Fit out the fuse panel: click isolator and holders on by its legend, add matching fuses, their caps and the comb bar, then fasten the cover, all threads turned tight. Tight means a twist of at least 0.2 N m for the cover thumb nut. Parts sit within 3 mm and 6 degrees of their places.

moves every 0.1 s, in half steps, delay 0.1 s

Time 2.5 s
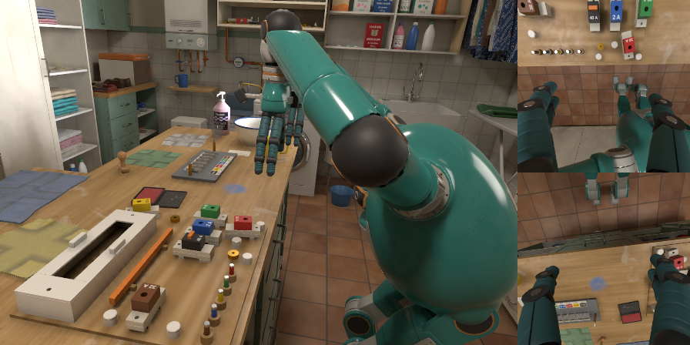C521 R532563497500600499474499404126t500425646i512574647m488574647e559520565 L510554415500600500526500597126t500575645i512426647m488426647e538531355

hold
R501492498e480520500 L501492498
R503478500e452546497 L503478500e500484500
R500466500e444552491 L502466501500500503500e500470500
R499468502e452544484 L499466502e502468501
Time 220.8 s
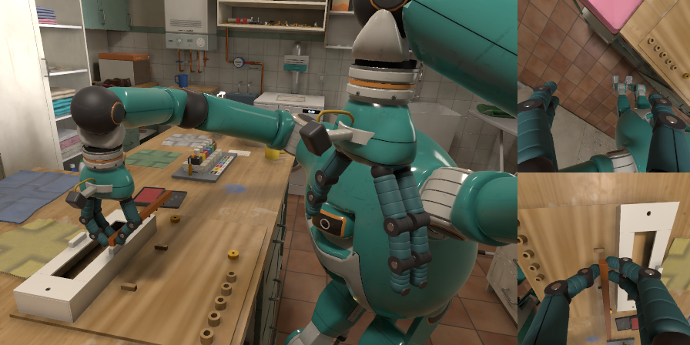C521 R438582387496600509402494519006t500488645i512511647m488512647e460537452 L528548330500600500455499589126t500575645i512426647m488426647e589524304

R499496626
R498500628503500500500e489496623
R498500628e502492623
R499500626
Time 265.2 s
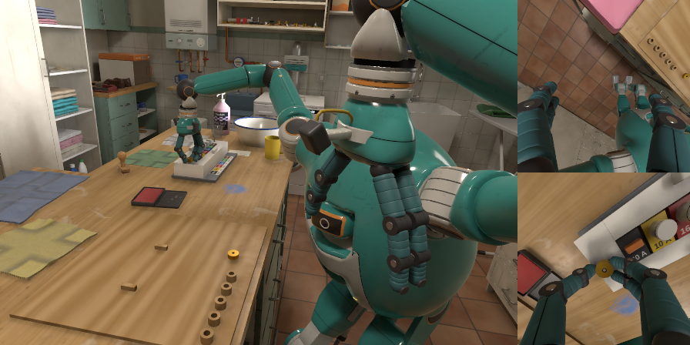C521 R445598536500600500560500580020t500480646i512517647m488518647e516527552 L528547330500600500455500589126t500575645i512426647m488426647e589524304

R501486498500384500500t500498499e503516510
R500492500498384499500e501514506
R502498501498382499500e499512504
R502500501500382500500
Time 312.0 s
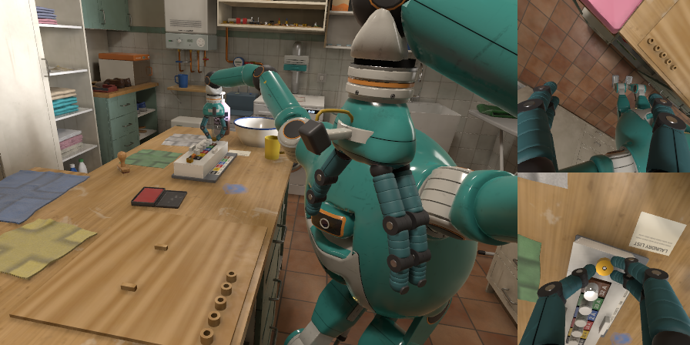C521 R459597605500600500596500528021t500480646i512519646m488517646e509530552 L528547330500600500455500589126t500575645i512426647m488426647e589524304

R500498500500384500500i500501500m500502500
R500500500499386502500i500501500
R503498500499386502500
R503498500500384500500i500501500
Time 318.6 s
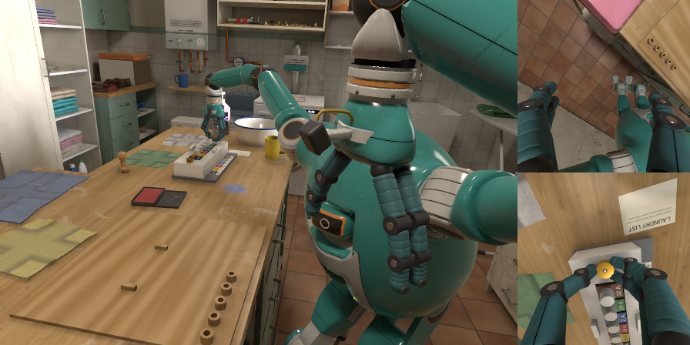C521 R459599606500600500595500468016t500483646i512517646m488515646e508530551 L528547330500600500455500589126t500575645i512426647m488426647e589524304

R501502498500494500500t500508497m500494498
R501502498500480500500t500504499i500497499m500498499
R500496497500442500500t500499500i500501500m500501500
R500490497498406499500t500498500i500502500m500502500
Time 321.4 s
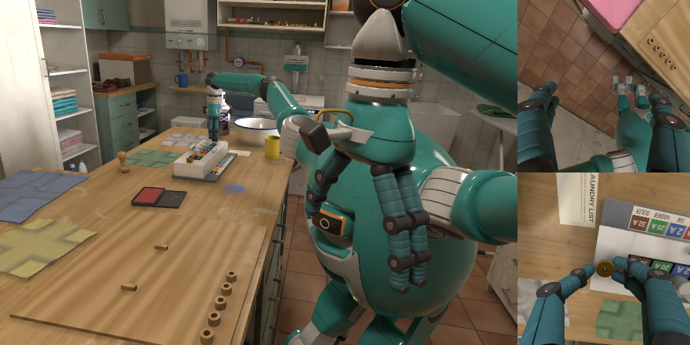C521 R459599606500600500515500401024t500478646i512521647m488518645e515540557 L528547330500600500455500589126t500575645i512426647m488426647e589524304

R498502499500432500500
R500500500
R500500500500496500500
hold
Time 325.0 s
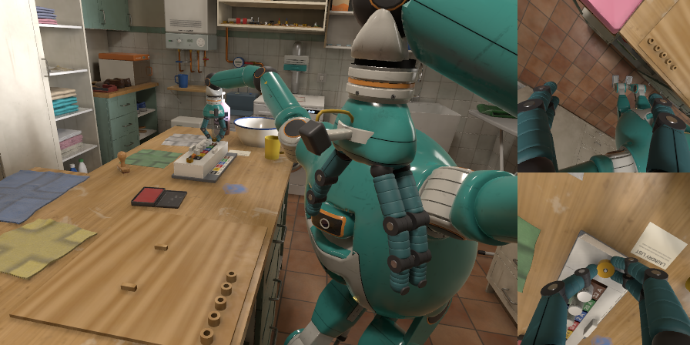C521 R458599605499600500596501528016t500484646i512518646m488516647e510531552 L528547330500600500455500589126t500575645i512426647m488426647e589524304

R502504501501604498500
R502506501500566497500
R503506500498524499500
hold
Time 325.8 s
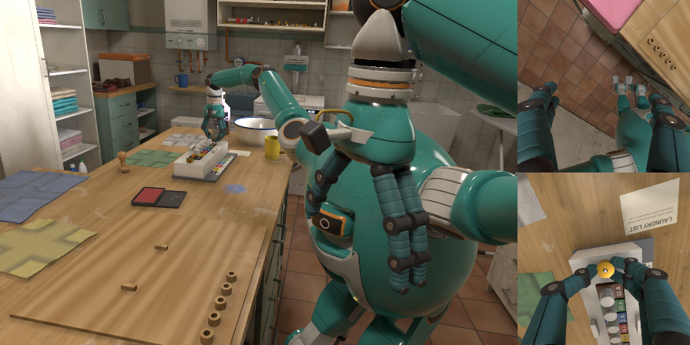C521 R458599606499600500595501468016t500483646i512518646m488516646e508530551 L528547330500600500455500589126t500575645i512426647m488426647e589524304

hold
R500502500500494497500t500508497i500492498m500493497
R501502498500480497500t500503499i500497499m500497499
R502498497500444500500t500499500i500501500m500501500
R502492497500406500500t500498500i500502500m500502500
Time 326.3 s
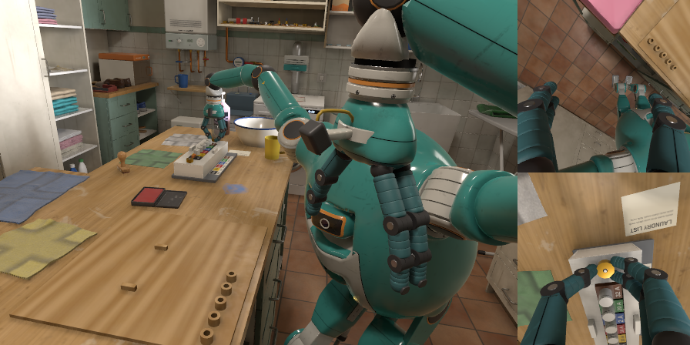C521 R458599606500600500597500474017t500483646i512518646m488516646e508530551 L528547330500600500455500589126t500575645i512426647m488426647e589524304

R501486498500388500500t500497500i500503500m500504500
R500486500500386500500i500503500m500504500
R501492498500386500500t500498500i500501500
R501498498500384500500t500498500
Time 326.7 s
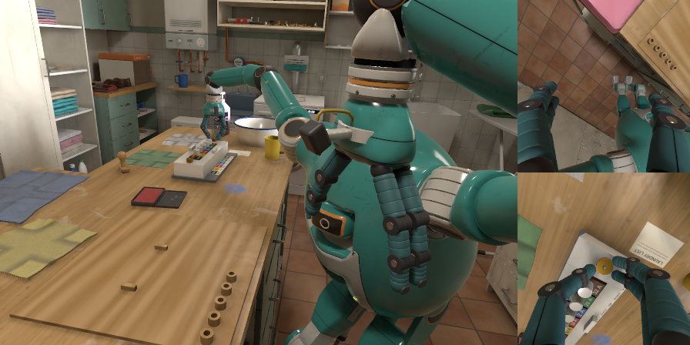C521 R459597605500600500588500547023t500480646i512521647m488519646e510531552 L528547330500600500455500589126t500575645i512426647m488426647e589524304

R503498500500384500500m500501500
R502498501500384500500
R502500501500386500500
R502500501498386499500
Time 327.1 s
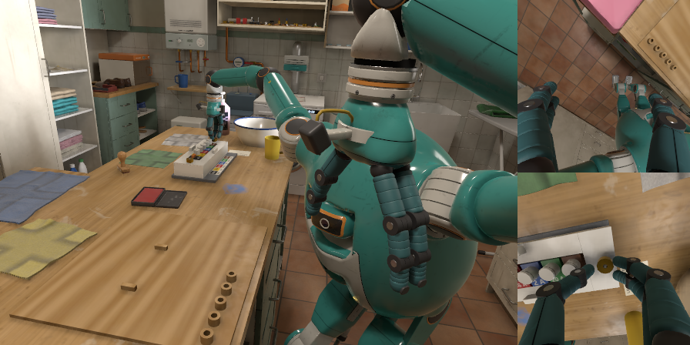C521 R459596605500600500522500598026t500478646i512521647m488521646e512532553 L528547330500600500455500589126t500575645i512426647m488426647e589524304

R502500501498384499500
R500500500500384500500
R502500501500384500500
R502500501500386500500
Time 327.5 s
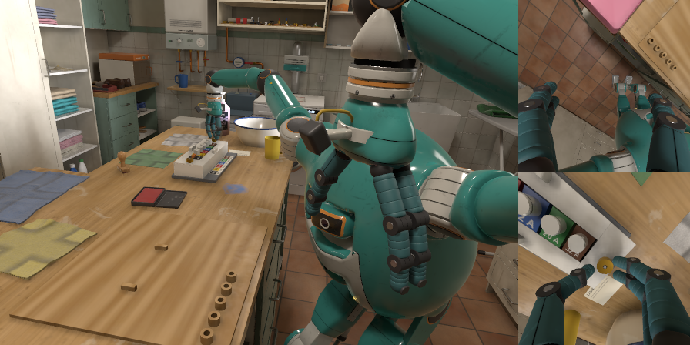C521 R459597605500600500441500581026t500478646i512521647m488521646e513534555 L528547330500600500455500589126t500575645i512426647m488426647e589524304

R502500501500386500500
R499498502498384499500
R499498502498384499500
R499500502500384500500
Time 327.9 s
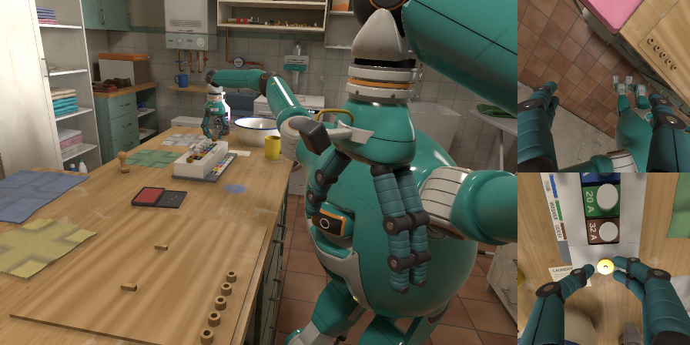C521 R460596606500600500400500509026t500478646i512521647m488521646e514536555 L528547330500600500455500589126t500575645i512426647m488426647e589524304

R500502503499386502500
R499504502500386500500
R499508502500384500500
R499510502500384500500
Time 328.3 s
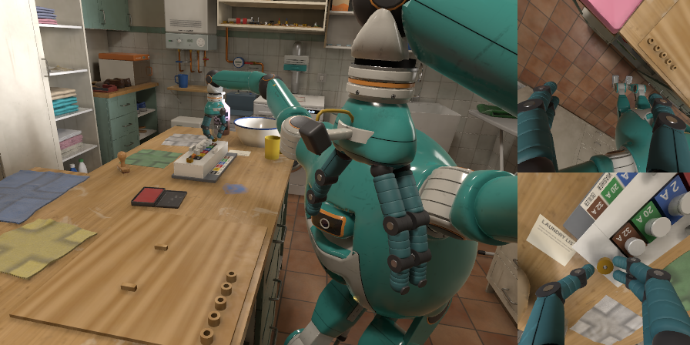C521 R459597606500600500427500431026t500478646i512521647m488521646e514538556 L528547330500600500455500589126t500575645i512426647m488426647e589524304

R497510500500386500500
R498510499500386500500
R498506499500384500500
R498504499500392500500
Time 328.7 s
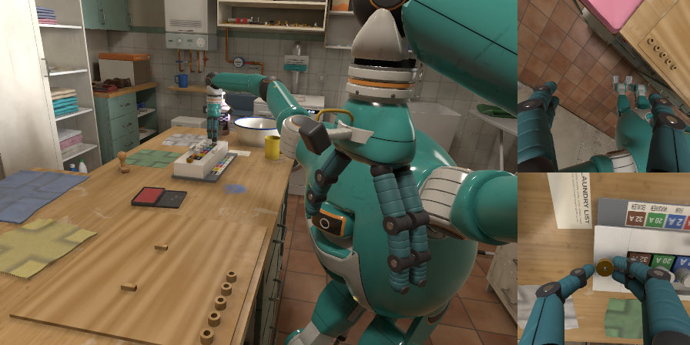C521 R459599606499600500493500400025t500478646i512521647m488519646e515540557 L528547330500600500455500589126t500575645i512426647m488426647e589524304

R498502499500432500500m500503501
R500500500501474498500
Rm500501500
R500500500500500500500
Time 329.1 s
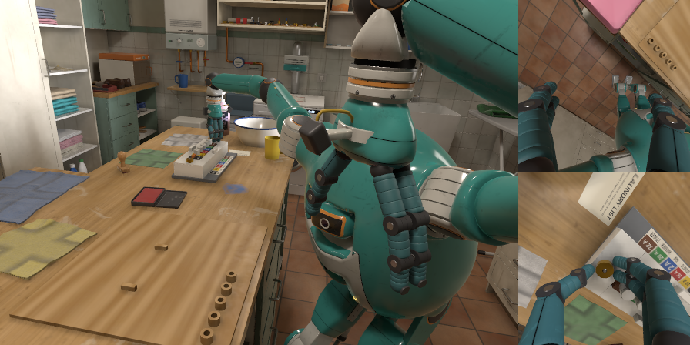C521 R459600606500600500553500415026t500478646i512521647m488521647e515541557 L528547330500600500455500589126t500575645i512426647m488426647e589524304

Rt500505500i500496500m500495500
R500500500500504500500t500506500i500495500
R500500500500506500500t500506500i500495500m500495500
R500500500500508500500t500501500i500495500m500495500
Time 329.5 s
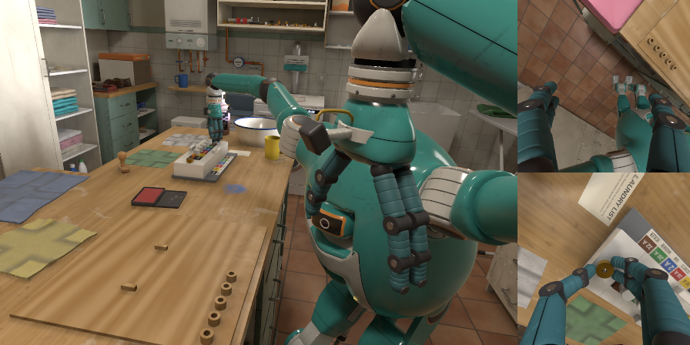C521 R459600606500600500551500414020t500481646i512518647m488518647e515541557 L528547330500600500455500589126t500575645i512426647m488426647e589524304

R500500500500514500500t500500499i500500499m500495500
R500500500500526500500t500507498i500496499m500497499
R500500500500540500500t500515494i500491496m500492496
R502500501500566500500t500520492i500486495m500488495
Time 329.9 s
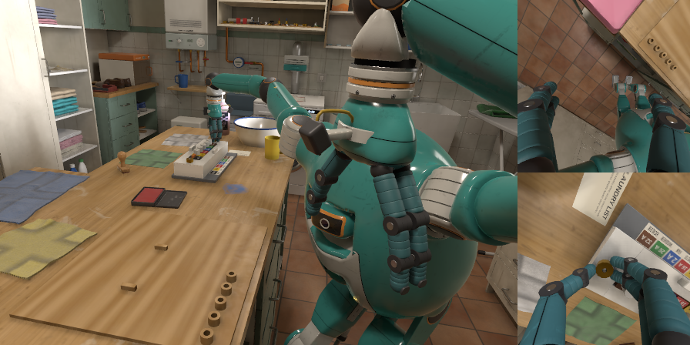C521 R459600606500600500538500408018t500482646i512517647m488516647e515541557 L528547330500600500455500589126t500575645i512426647m488426647e589524304

R502500501500588500500t500516494i500489496m500490496
R503500500500600500500t500514494
R503500500500602500500
R503500500500604500500t500515494i500488496m500490496
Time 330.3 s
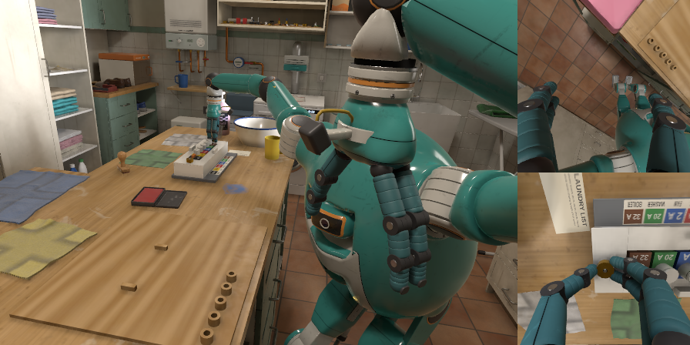C521 R459600606500600500475500403016t500483646i512517646m488516646e515540557 L528547330500600500455500589126t500575645i512426647m488426647e589524304

R501500498500604500500t500517493i500487495m500488495
R501500498500602500500t500519492i500485495m500487495
R501500498500602500500m500486494
R501500498501602498500t500519491i500485494
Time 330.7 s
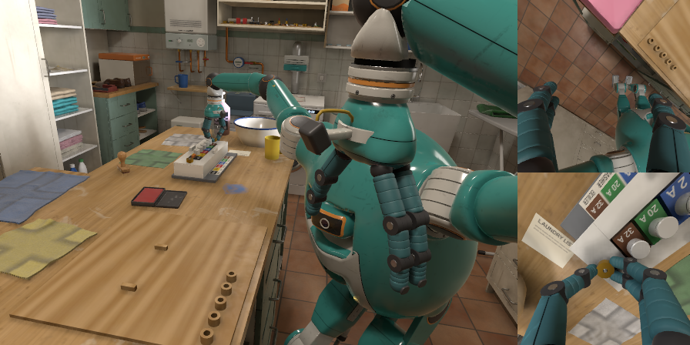C521 R459600606500600500421500439015t500484645i512516646m488515646e515539556 L528547330500600500455500589126t500575645i512426647m488426647e589524304

R501502498501602498500
R501502498500604500500
R500502497502602501500
R500502497500590500500
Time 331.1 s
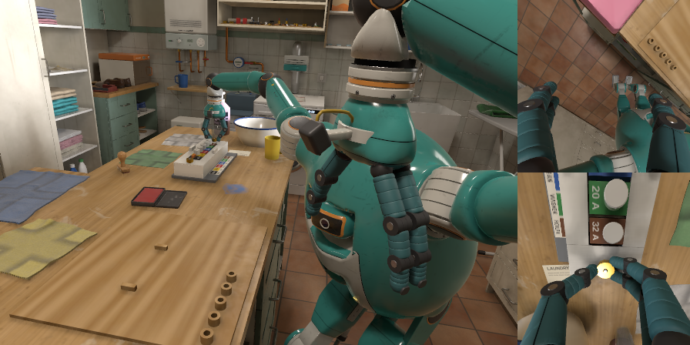C521 R460600606500600500402500520015t500484645i512516646m488515646e514537556 L528547330500600500455500589126t500575645i512426647m488426647e589524304

R500502500500576500500
R500502500500570500500
R500502500500570500500
R500502500500570500500
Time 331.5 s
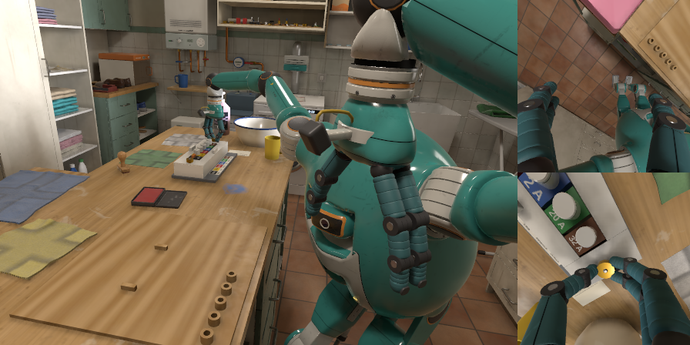C521 R459600605500600500428500570015t500484645i512516646m488516646e514535555 L528548330500600500455500589126t500575645i512426647m488426647e589524304

R500502500501570498500
R500502500501570498500
R500502500500568500500
R500502500500568500500
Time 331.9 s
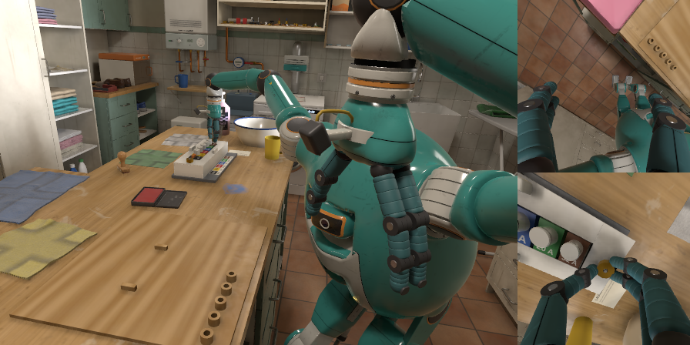C521 R459599605500600500472500596015t500484645i512516646m488516646e513534554 L528547330500600500455500589126t500575645i512426647m488426647e589524304

R500502500500570500500
R500502500501570498500
R500502500501570498500
R500502500500570500500
